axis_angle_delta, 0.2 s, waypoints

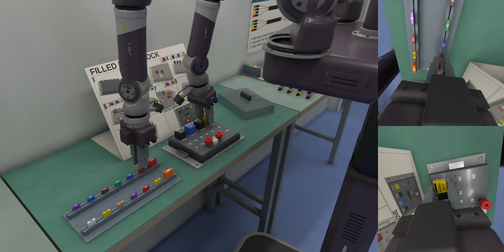R 373 1 58, -5 -25 -97, -99 16 1, 32. L 393 321 57, 0 0 -100, 98 -18 0, 16. Base. Camera -96 810 554, 48 -72 -49, -83 -56 1

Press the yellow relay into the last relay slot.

right position: 0.1 0.1 0.0; rotation: 0.97 -0.12 0.21 0.4; gripper: 4.2
left position: 0.0 0.0 0.0; rotation: 0.99 -0.10 0.00 0.1
base: 0.0 0.0 0.0
